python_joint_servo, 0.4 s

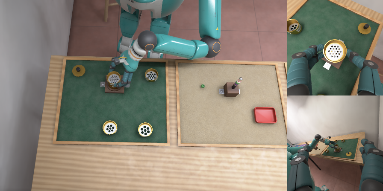R joints -10 36 74 136 -52 76 -99, 250 -360 314, 72 69 -7, 63 -70 -33, 126, tips 0 -75 146, 12 74 147, -12 74 147. L joints 57 30 -38 112 -134 83 -72, 495 -13 74, 40 -46 -79, -75 -66 0, 52, tips 0 35 145, 12 -35 147, -12 -34 146. Torso joints 469. Base. Camera 928 184 1122, -34 -5 -94, -25 97 3
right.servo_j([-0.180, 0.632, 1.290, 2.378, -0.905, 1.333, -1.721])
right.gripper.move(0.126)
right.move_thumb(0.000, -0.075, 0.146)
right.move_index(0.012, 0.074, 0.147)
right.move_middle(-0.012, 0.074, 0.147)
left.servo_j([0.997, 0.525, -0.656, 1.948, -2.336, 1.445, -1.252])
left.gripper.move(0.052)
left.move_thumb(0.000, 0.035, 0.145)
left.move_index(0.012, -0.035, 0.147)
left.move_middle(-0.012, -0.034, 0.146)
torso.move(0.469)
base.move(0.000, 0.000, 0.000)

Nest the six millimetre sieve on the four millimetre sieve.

left.servo_j([1.014, 0.538, -0.641, 1.953, -2.296, 1.456, -1.270])
left.gripper.move(0.063)
left.move_thumb(0.000, 0.042, 0.145)
left.move_index(0.012, -0.042, 0.147)
left.move_middle(-0.012, -0.041, 0.147)
